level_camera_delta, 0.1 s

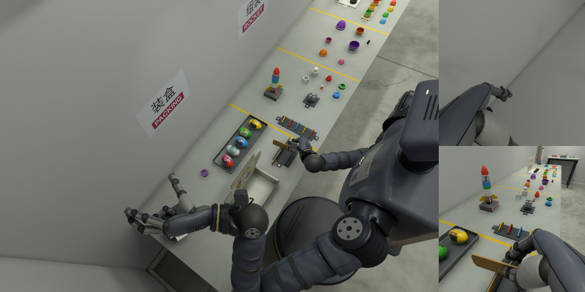R 230 1122 558, -49 82 29, 51 0 86, 0, tips 15 39 124, 24 52 125, 6 52 125, -10 43 56, -22 42 51. L -195 545 165, -76 2 65, 63 22 74, 96, tips 15 12 123, 23 -106 124, 6 -106 125, -10 -40 66, -22 -39 60. Camera 2030, -8 89 46, 100 9 0

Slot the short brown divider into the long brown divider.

R494505499500511500500t502517494i498492497m499493496r500499500l500500500 L500500500500500500500t500500500i499500500m500500500r500500500l500500500
